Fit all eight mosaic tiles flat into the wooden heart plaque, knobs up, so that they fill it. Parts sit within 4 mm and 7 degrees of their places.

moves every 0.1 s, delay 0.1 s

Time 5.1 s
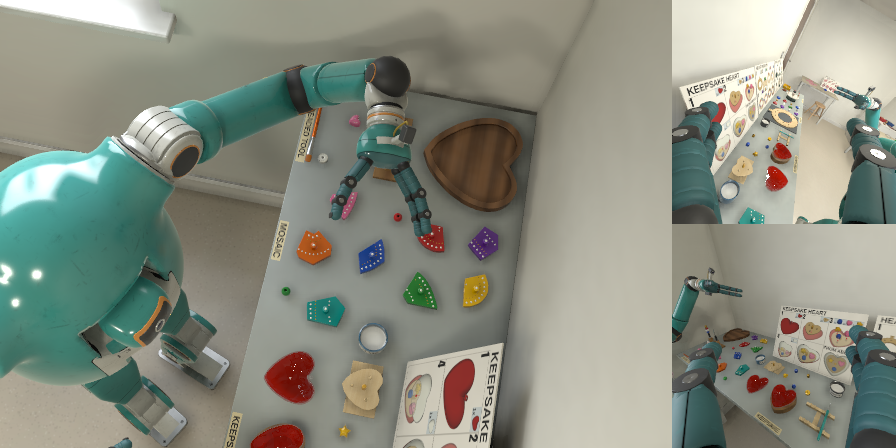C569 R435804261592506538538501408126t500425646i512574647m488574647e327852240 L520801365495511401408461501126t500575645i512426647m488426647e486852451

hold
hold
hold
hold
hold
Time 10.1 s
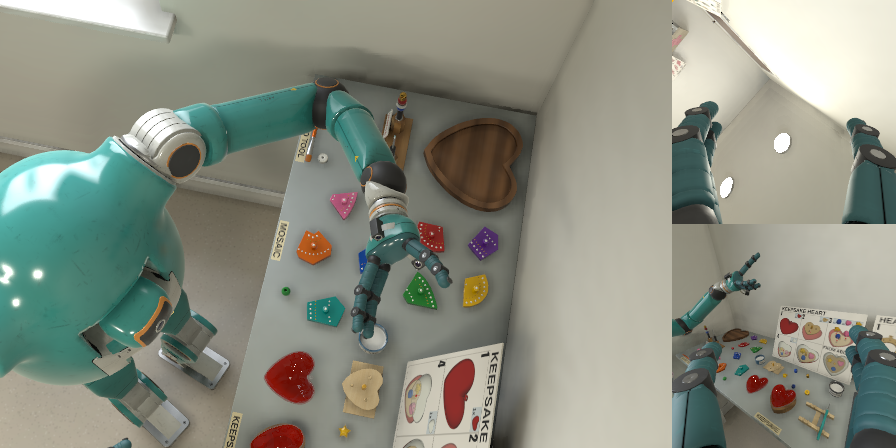C569 R435804261592506538538501407126t500425646i512574647m488574647e327852240 L525786325507469405566430528126t500575645i512426647m488426647e498844440

L504548481525492467500e505494495
L509547485525492468500e505493496
L513547490525492469500e505493496
L517544495525492470500e505493496
L520545500528493471500e505492495
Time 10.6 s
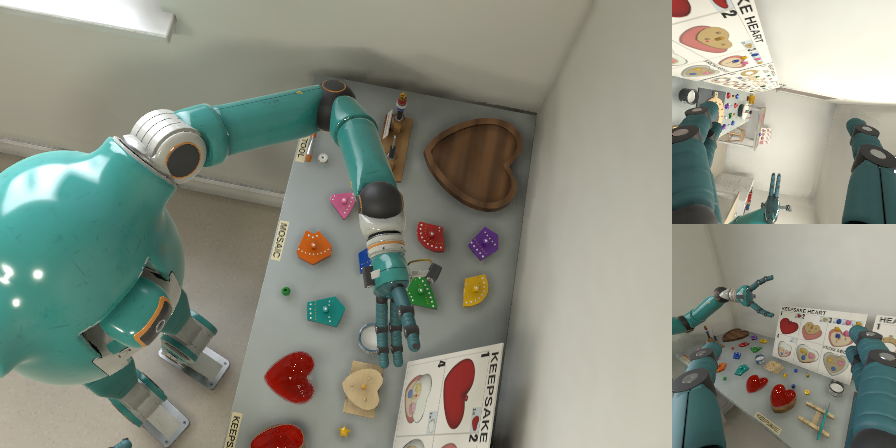C569 R435804261592506538538501407126t500425646i512574647m488574647e327852240 L528813316515510402508401491126t500575645i512426647m488426647e500841437

L522549505531493473500e506490494
L522552510534494477500e506488493
L519552516534494483500e507488493
L516545522532494487500e506487494
L513542526531495490500e506489494
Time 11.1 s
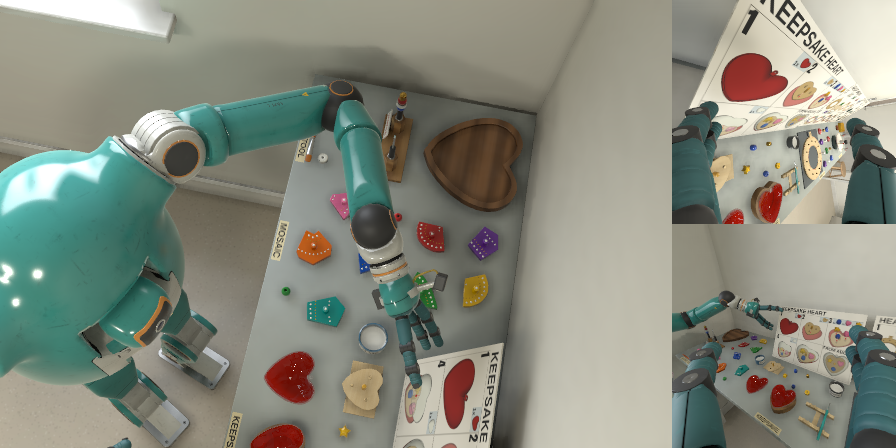C569 R435803261592506538538501407126t500425646i512574647m488574647e327852241 L540841320540552424470429436126t500575645i512426647m488426647e504836434

L513531529529495491500e505488494
L512528531527495493500
L511521531525495493500
L511518532524494493500
L510512531521494494500
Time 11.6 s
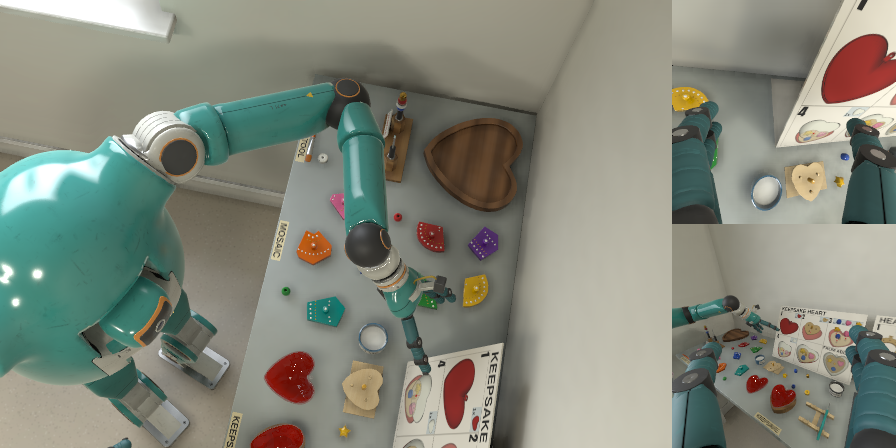C569 R435804261592506538538501407126t500425646i512574647m488574647e327852241 L547860338555575464470478407126t500575645i512426647m488426647e506830432

L509508530519495495500
L508505528518495495500
L506502525516495495500
L505501523514496496500
L504499521513496497500
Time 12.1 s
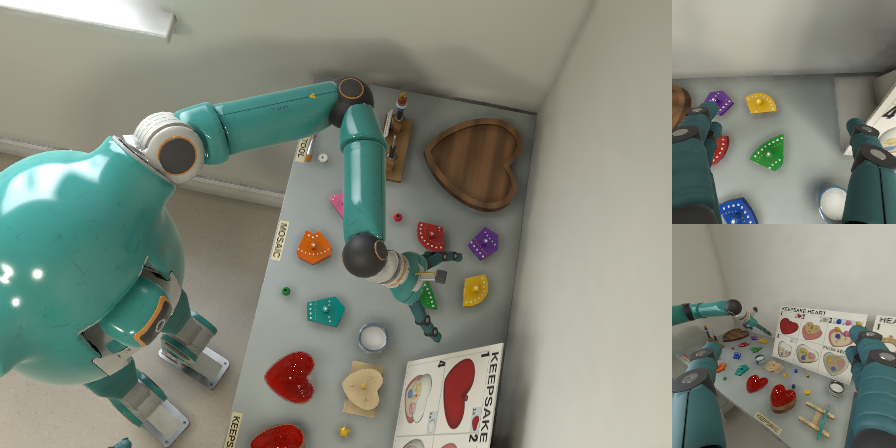C569 R435804261592506538538501407126t500425646i512574647m488574647e327852241 L552864355565576498479515403126t500575645i512426647m488426647e507826430

L504498518511496497500
L503498515509497497500
L502499512507497498500
L501498509505498498500
L501499506504499499500
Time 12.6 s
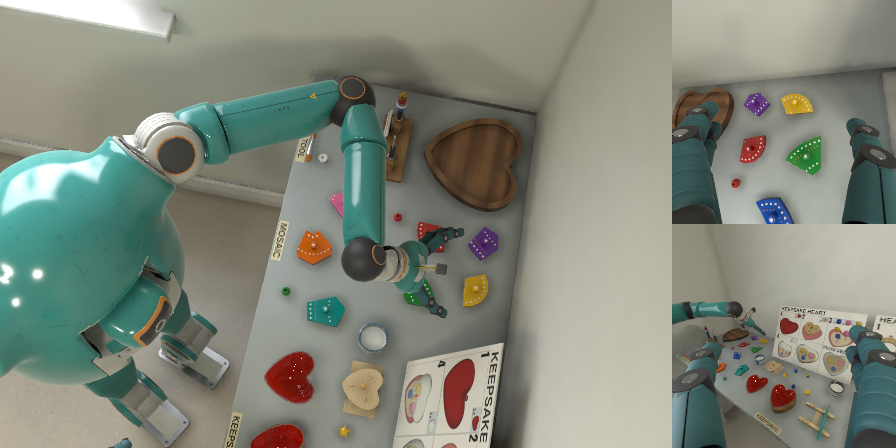C569 R435804261592506538538501407126t500425646i512574647m488574647e327852241 L554863365569571517487534407126t500575645i512426647m488426647e508824430

hold
L500500501
hold
hold
L500513500t500498500i500502500m500502500
L501526499t500490500i500510500m500510500
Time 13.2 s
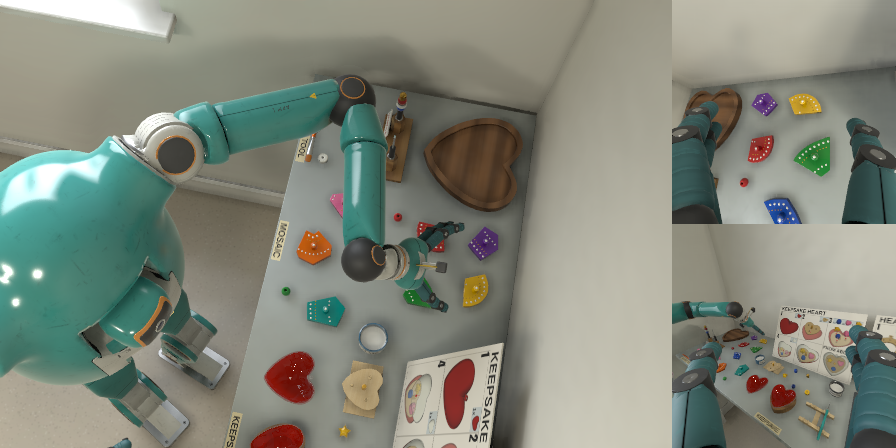C569 R435804261592506538538501407126t500425646i512574647m488574647e327852241 L554863367569569520488538408126t500575645i512426647m488426647e508824430

L501532499t500488500i500512500m500512500
L501532500t500489500i500511500m500511500
L500529500t500492500i500511500m500511500
L500522501t500494500i500511500m500511500
L500512500t500495500i500511500m500511500
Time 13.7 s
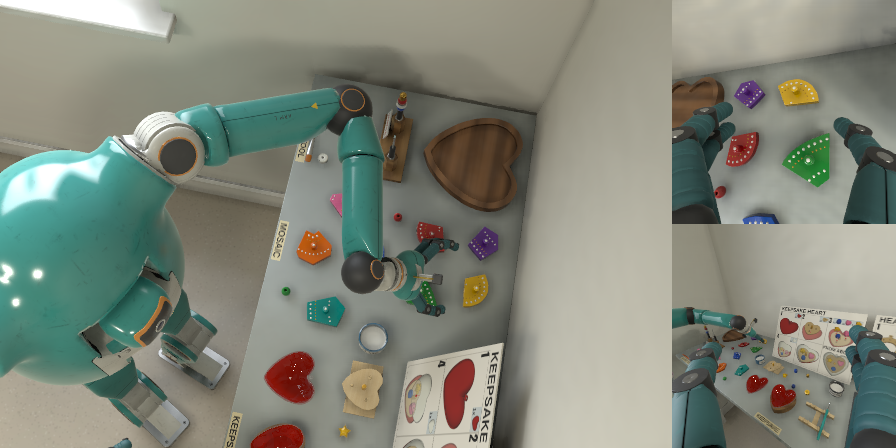C569 R435804261592506538538501407126t500425646i512574647m488574647e327852241 L554879367569570520488538408101t500560646i512442647m488442647e507831429

L500504500t500494500i500511500m500511500
Lt500493500i500511500m500511500
Lt500492500i500511500m500511500
Lt500492500i500511500m500511500
Lt500491500i500512500m500512500
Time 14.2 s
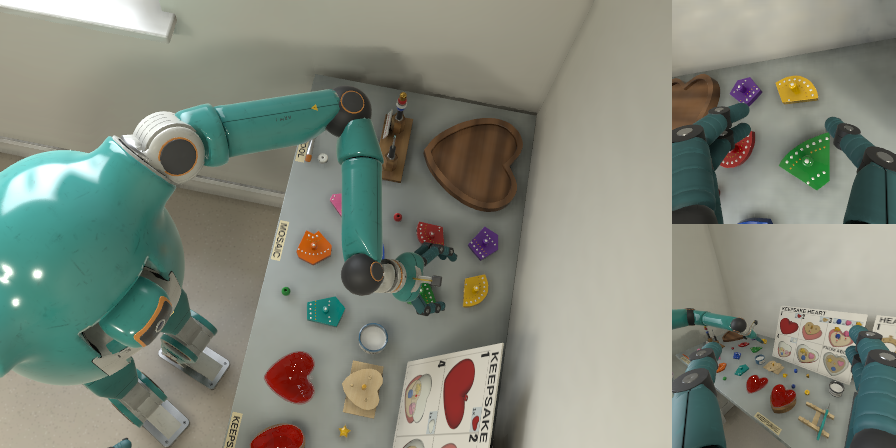C569 R435804261592506538538501407126t500425646i512574647m488574647e327852241 L554881367569570520488538408075t500551646i512458647m488458647e506832429

Lt500491500i500512500m500512500
Lt500491500i500512500m500512500
Lt500491500i500513500m500513500
Lt500489500i500507500m500507500
L502500500t500488500i500506500m500506500
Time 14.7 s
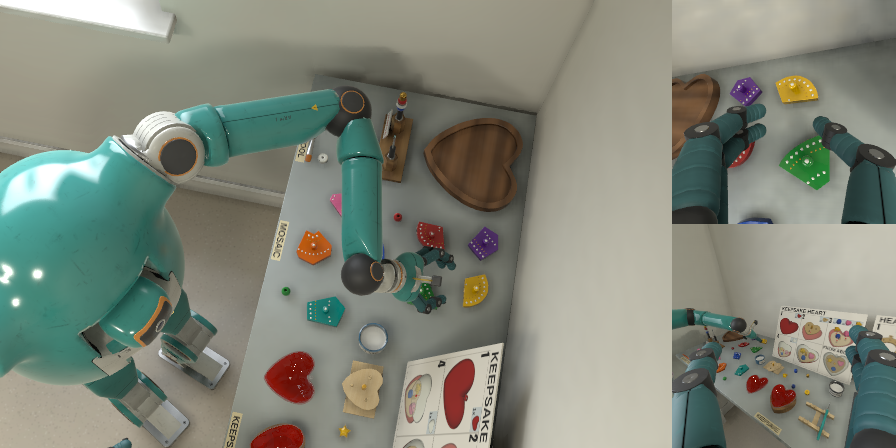C569 R435804261592506538538501407126t500425646i512574647m488574647e327852241 L554881367569570520488538408045t500538646i512476647m488476647e506832429

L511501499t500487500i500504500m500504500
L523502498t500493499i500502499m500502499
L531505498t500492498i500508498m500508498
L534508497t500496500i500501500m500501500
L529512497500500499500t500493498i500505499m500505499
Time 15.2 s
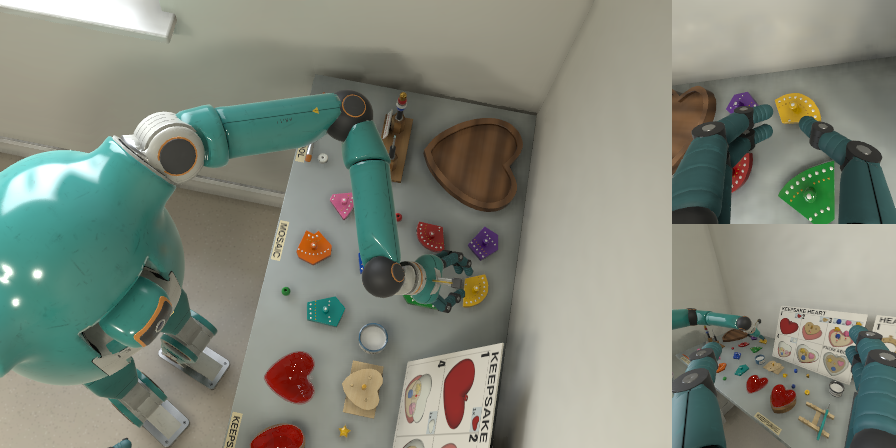C569 R435804261592506538538501407126t500425646i512574647m488574647e327852241 L565883366569570520488538408024t500523645i512482646m488482646e507832427

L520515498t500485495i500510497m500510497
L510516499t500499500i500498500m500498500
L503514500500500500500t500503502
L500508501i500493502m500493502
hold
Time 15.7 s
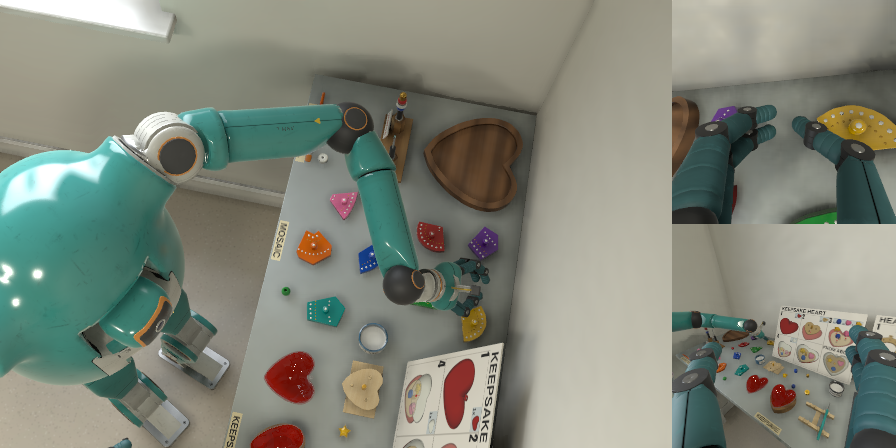C569 R435804261592506538538501407126t500425646i512574647m488574647e327852241 L572890366569569520488538408018t500518645i512483646m488483646e507836423

L500500500
hold
L500499500
L498488499
L495476497500502500500
L483476489500506500500
L470482481500511500500
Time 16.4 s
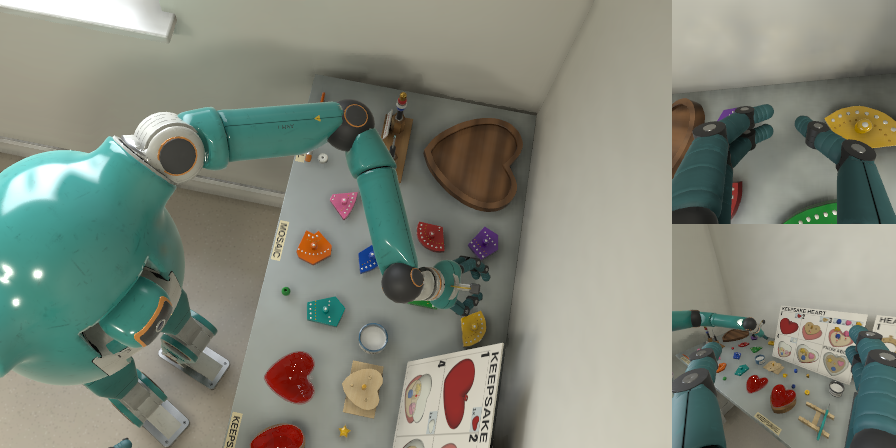C569 R435804261592506538538501407126t500425646i512574647m488574647e327852241 L571885365569569519487538408021t500520646i512481646m488481646e508834424

L465491478500513500500
L467497480500512500500
L473502483500510500500
L479502486500507500500
L488501492500504500500
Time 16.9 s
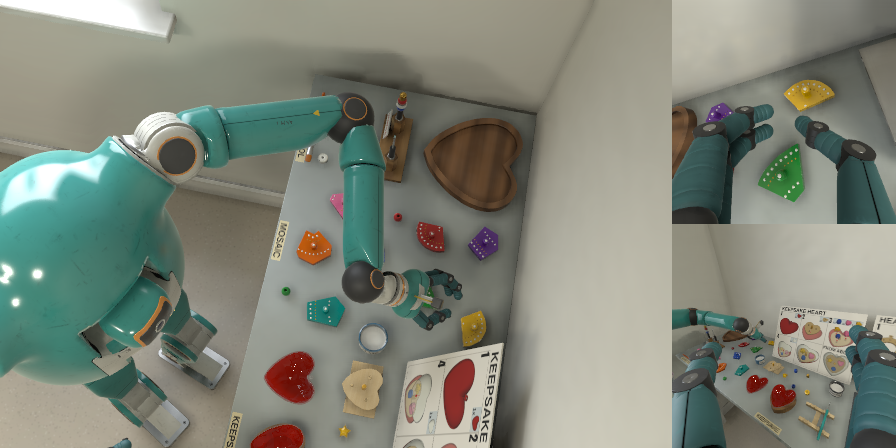C569 R435804261592506538538501407126t500425646i512574647m488574647e327852241 L555881354572569504468538413021t500520646i512481646m488481646e508832426

hold
hold
L513501497
L525503492
L531506489
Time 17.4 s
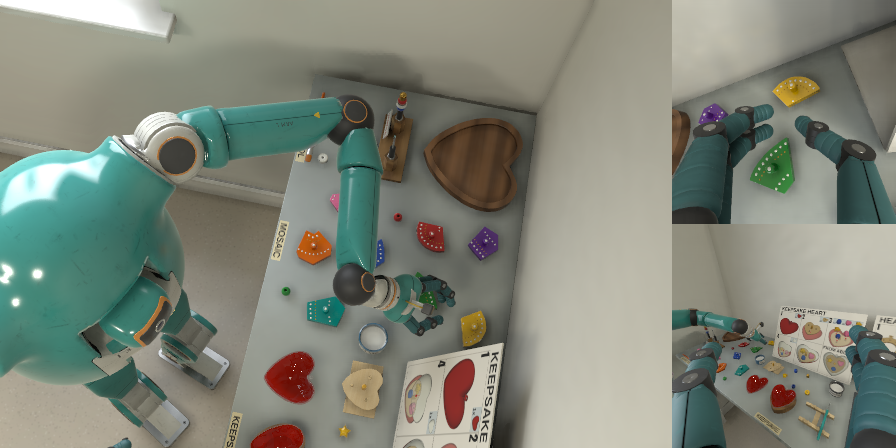C569 R435804261592506538538501407126t500425646i512574647m488574647e327852241 L554881351572569501465538414021t500520646i512481646m488481646e508833425

L533509489
L528512491
L520516494
L510517497
L503513499500500500500
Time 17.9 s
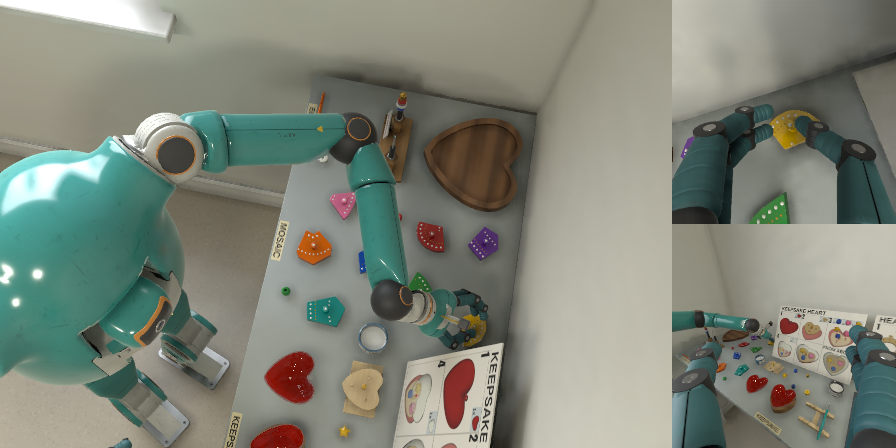C569 R435804261592506538538501407126t500425646i512574647m488574647e327852241 L569887346572569502465538414021t500520646i512481646m488481646e509836417

L500508500
hold
hold
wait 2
L500502501t500495500i500505500m500505500
L500503501
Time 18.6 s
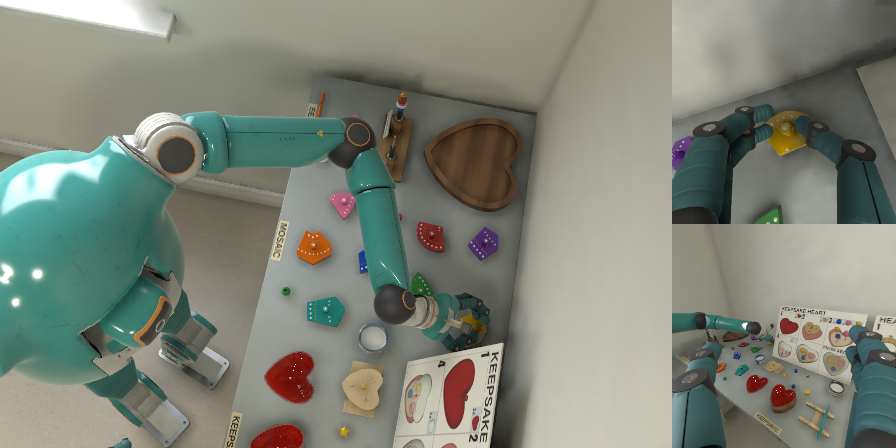C569 R435804261592506538538501407126t500425646i512574647m488574647e327852241 L570890346572569502465538414021t500520646i512481646m488481646e509838416

L500504501t500495500
L500504500t500496500i500505500m500505500
Lt500496500i500505500m500505500
Lt500497501i500505500m500500499
Lt500502501i500505500m500499500
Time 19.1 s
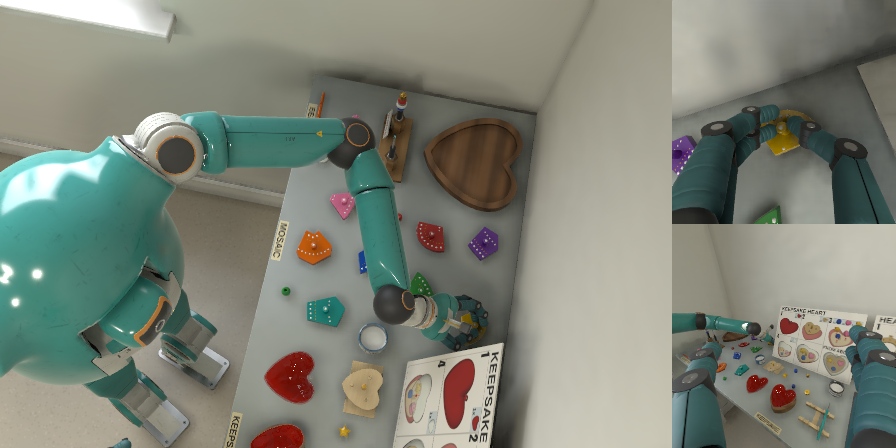C569 R435804261592506538538501407126t500425646i512574647m488574647e327852241 L570892346572569502465538414007t500511645i512488647m488486647e508838416

Li500505500
Li500505500m500501500
Lt500498500i500501499m500503499
Lt500495499i500502498m500505498
Lt500492497i500503497m500507497
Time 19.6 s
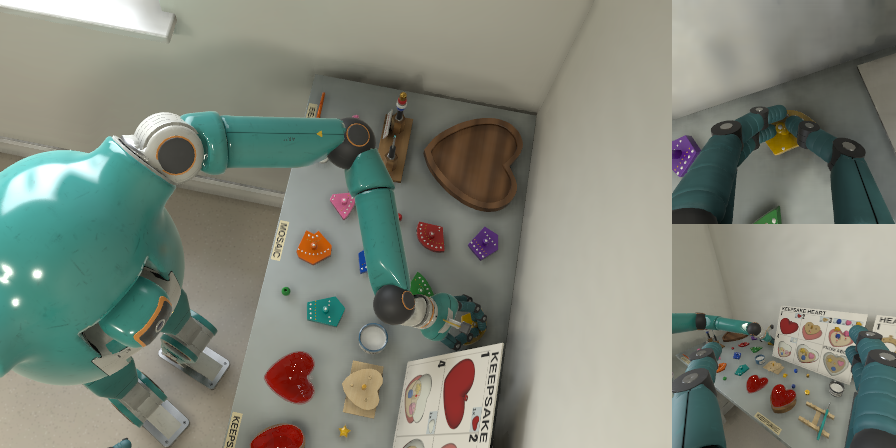C569 R435804261592506538538501407126t500425646i512574647m488574647e327852241 L570892346572569502465538414003t500510645i512494646m488485647e508838416

L500500500m500508497
L500498500i500503499
L500494500t500497499i500500501m500507498
L501489500t500499500i500498501m500505498
L501483500i500498501
